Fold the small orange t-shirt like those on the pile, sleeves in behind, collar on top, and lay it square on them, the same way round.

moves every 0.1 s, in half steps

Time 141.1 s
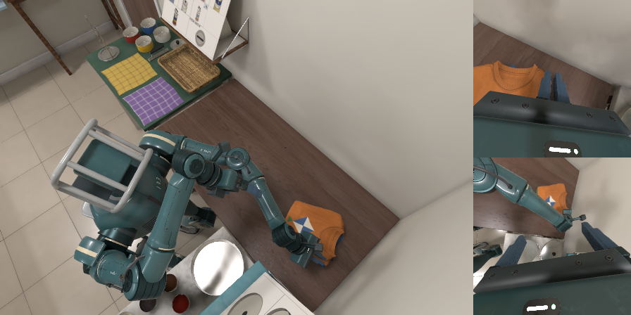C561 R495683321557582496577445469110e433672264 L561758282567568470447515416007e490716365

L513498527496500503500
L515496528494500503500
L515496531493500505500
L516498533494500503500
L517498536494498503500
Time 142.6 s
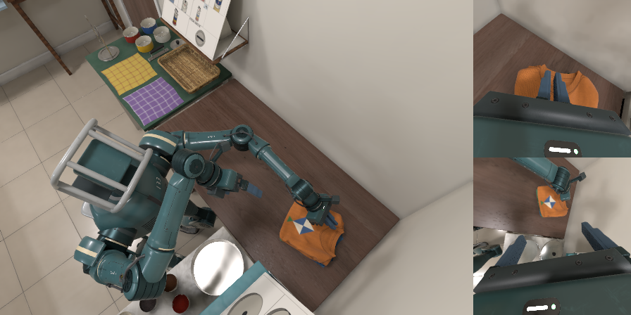C561 R495683321557582496577445469110e433672264 L578757313560567456447492416007e494719392

L524504544494500503500
L524504544493498501500
L522504541493500501500
L521506538494500503500
L518506534494500503500
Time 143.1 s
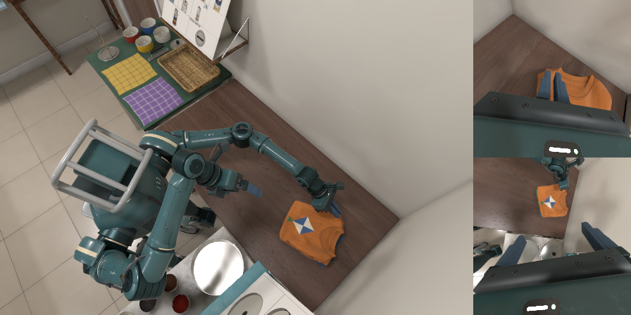C561 R495683321557582496577445469110e433672264 L583758323559566453447487416007e494722398

L516508533492500503500
L517510532492500503500
L516514526494500503500
L513518523495500502500
L511520522495498502500
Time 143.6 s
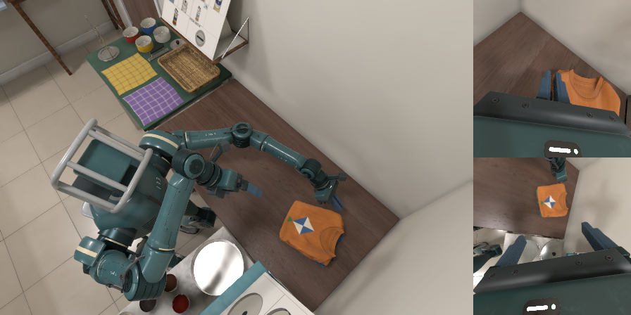C561 R495683321557582496577445469110e433672264 L588762331557564448448480417007e493726401

L510518519495498502500
L508516515495500502500
L505512512
L503508508497500501500
hold
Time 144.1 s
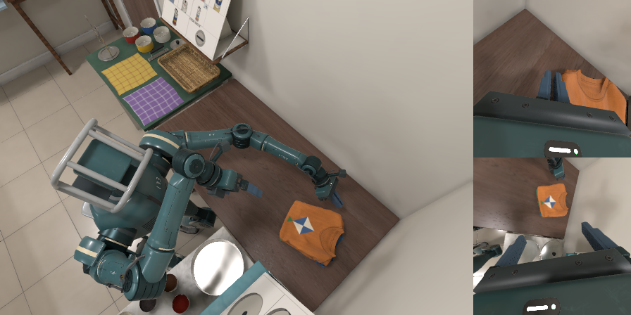C561 R495683321557582496577445469110e433672264 L590765335557563446449476418007e493729402

hold
L501498498
hold
hold
L500506500
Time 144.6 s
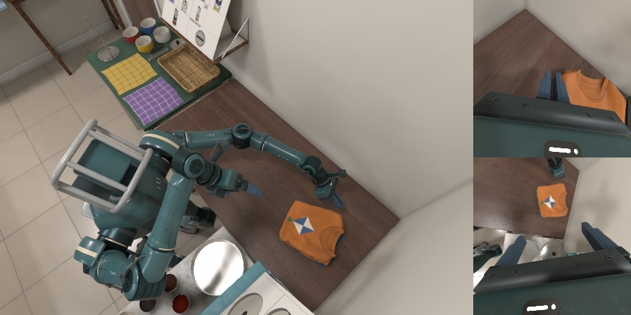C561 R495683321557582496577445469110e433672264 L590765335557563446449476418007e493729401

L500510500499500502500
L500514500500502504500
L499516502
L499518502500500504500
L499520502500500504500
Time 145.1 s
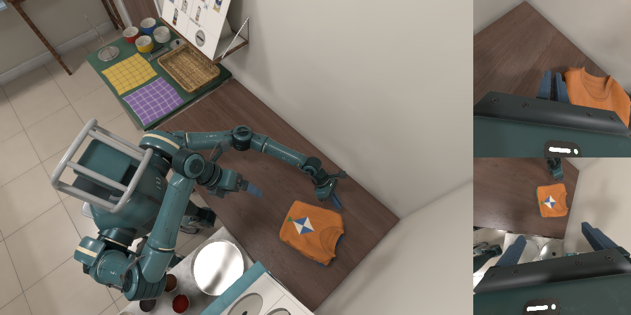C561 R495683321557582496577445469110e433672264 L590769335554564446449474418007e493731400

L498522499500502504500
L498524499500502504500
L498526499499502506500
L498528499499502506500
L496526498499500506500
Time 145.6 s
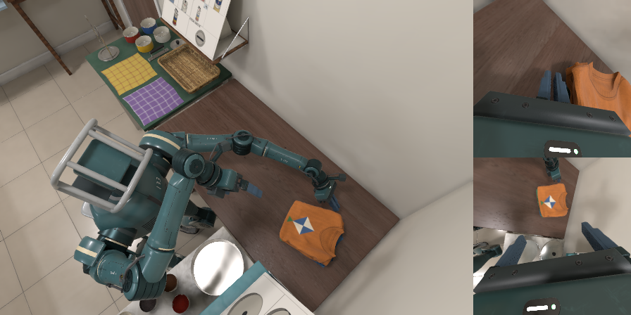C561 R495683321557582496577445469110e433672264 L589775335550566444449471419007e493734396

L495518497499500506500
L495510497
L494504495501502503500
L495502493
L496500491501500503500
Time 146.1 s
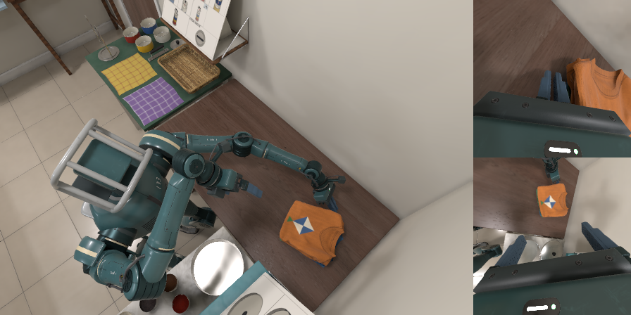C561 R495683321557582496577445469110e433672264 L588778333547568444449469419007e493735395

L494500490
L494498490502500501500
L493500492502502501500
L494500490501502503500
L493500487
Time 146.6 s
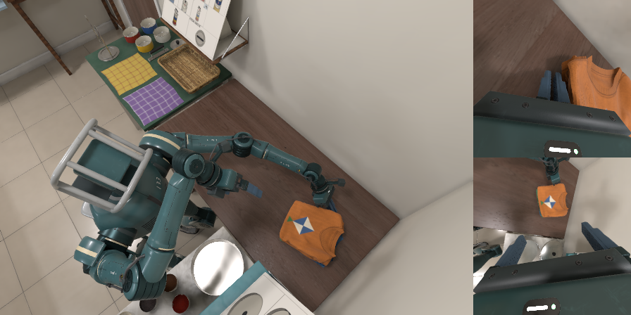C561 R495683321557582496577445469110e433672264 L586778331546570445449469420007e493734394

L493498487501500503500
L493500487
L494500486502500501500
L493500487502502501500
L493500487501502503500
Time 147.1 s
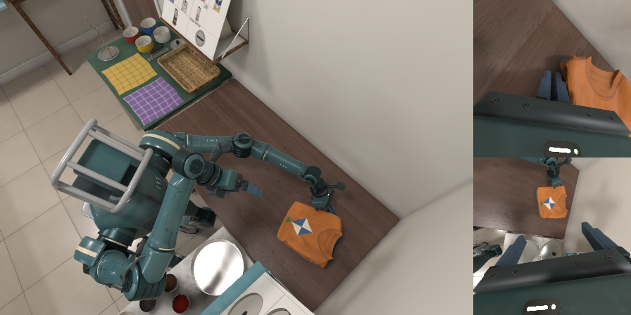C561 R495683321557582496577445469110e433672264 L584778327544571445449469419007e493734393

L495500488
L495500488
L496500491502500501500
L497500494
hold
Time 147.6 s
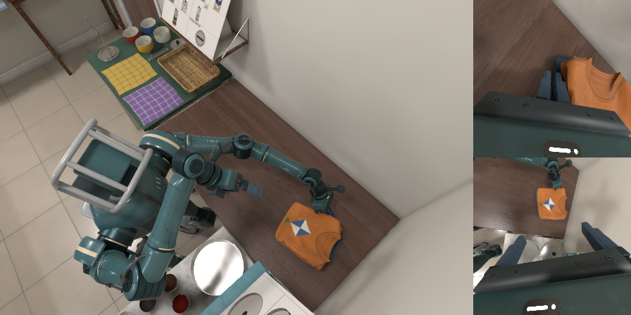C561 R495683321557582496577445469110e433672264 L583778325543572446449470419007e494733391

hold
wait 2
L502500505
L504500509498500499500
L509498514499500497500
L509496514499498497500
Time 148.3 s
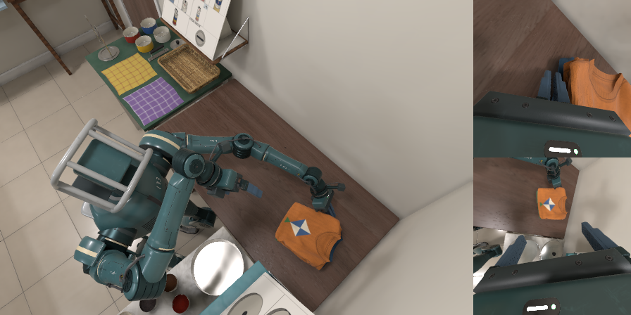C561 R495683321557582496577445469110e433672264 L584777327544571445449470419007e493733392

L508494515499498497500
L508494515500500496500
L505492516498500495500
L501490514498498495500
L499482511500498496500
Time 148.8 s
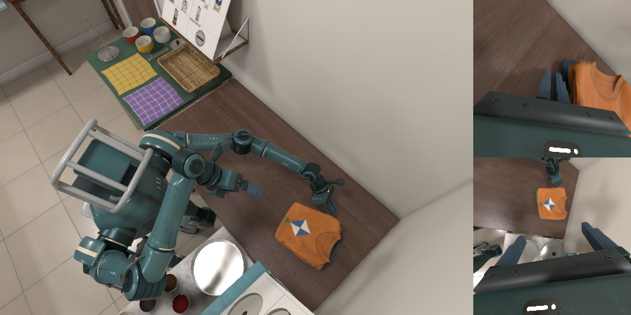C561 R495683321557582496577445469110e433672264 L585776330547569445449471419007e493733397

L497474510503500495500
L495466509505500494500
L496458512505498494500
L493452510505500494500
L492448511505500494540
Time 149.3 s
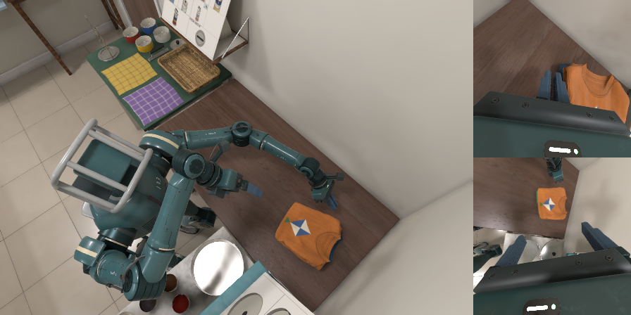C561 R495683321557582496577445469110e433672264 L584764333552568448448477418008e493728403

L487448511505500494540
L481448510505500494540
L471448507505500496540
L464448504506500497540
L456448502506500497540e486462535
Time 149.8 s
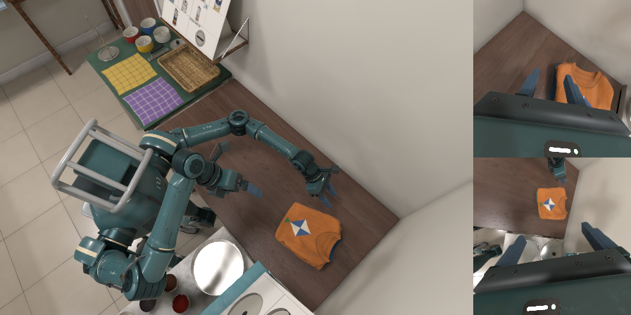C561 R495683321557582496577445469110e433672264 L578752336555568452447484417049e491720412

L453446500505500496540
L449448498505500496540
L449452498506500497540
L452458497506500497534
L454460498505500496500
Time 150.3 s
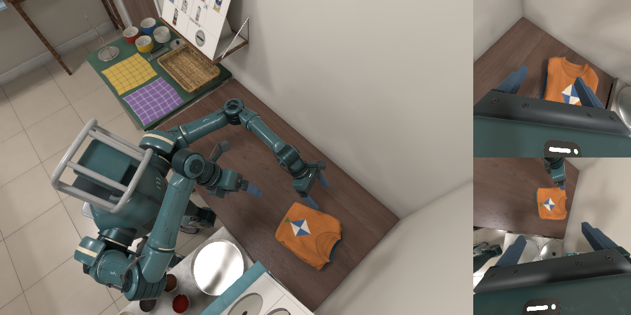C561 R495683321557582496577445469110e433672264 L565738336558568456447490416094e487712419

L455466499504500497500
L457466500504500497500
L458470498504500497500
L459470496504500497500
L461474497504500497500
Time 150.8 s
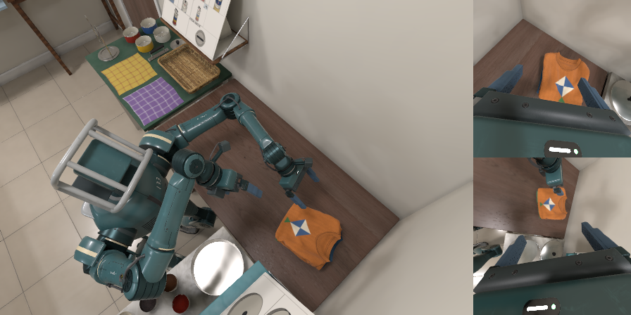C561 R495683321557582496577445469110e433672264 L552729335561567458447495415110e485708424

L462476496504500497500
L463480497
L467482498503500499500
L470486498503500499500
L472488497502500496500
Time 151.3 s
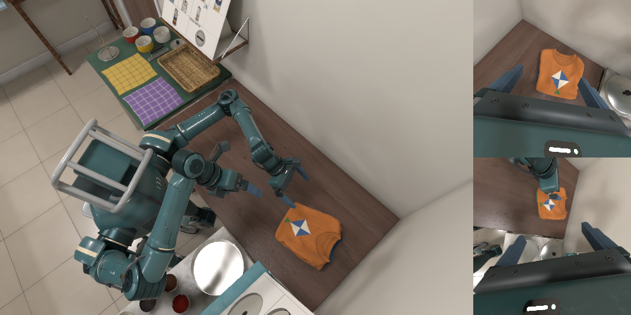C561 R495683321557582496577445469110e433672264 L543724335562567460447499415110e483705425

L477490497
L480492499e494486503
Le495486502
hold
L500500500502500501500
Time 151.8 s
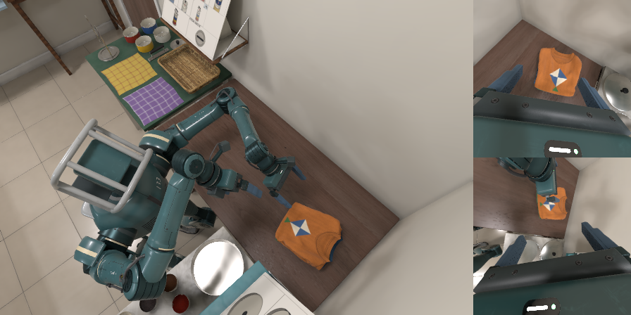C561 R495683321557582496577445469110e433672264 L540723335563567460447499415110e482703426

hold
hold
hold
hold
hold
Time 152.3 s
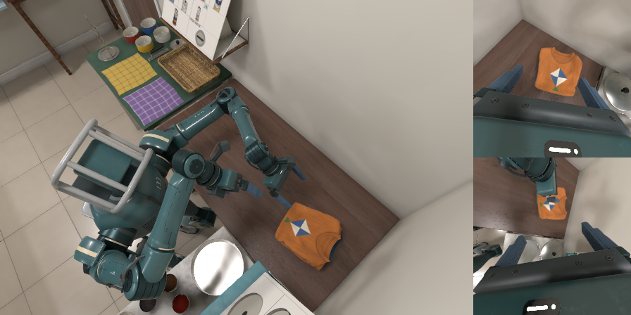C561 R495683321557582496577445469110e433672264 L540723335563567461447500415110e482703426

hold
hold
hold
hold
hold
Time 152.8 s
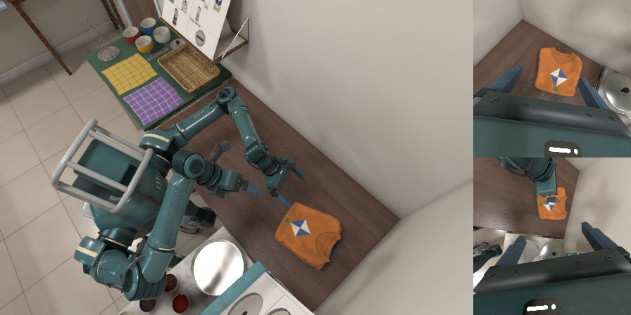C561 R495683321557582496577445469110e433672264 L540723335563567461447500415110e482703426

done
